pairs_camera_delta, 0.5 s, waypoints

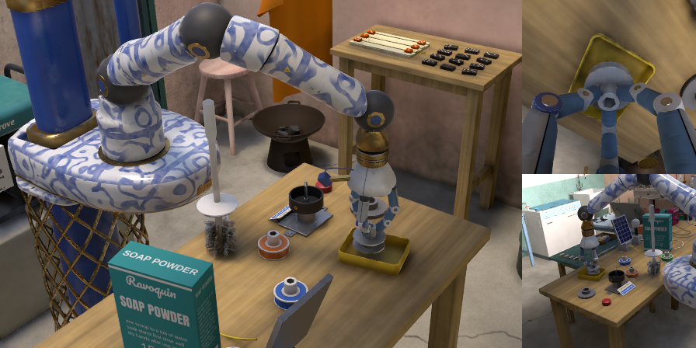R 215 102 1408, 5 85 52, 46 -48 75, 19, tips 0 -18 146, 16 9 146, -14 8 147. Base. Camera 1715, -5 -86 -51

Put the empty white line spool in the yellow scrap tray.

position x=+1 y=+25 z=+15 rotation rx=-0.1 ry=+0.1 rz=-0.1 grip=-15 thumb thumb_x=+0 thumb_y=+11 thumb_z=-5 index index_x=-13 index_y=-8 index_z=-7 middle middle_x=+15 middle_y=-9 middle_z=-8 | base forward=+0 left=+0 turn_left=+0.0
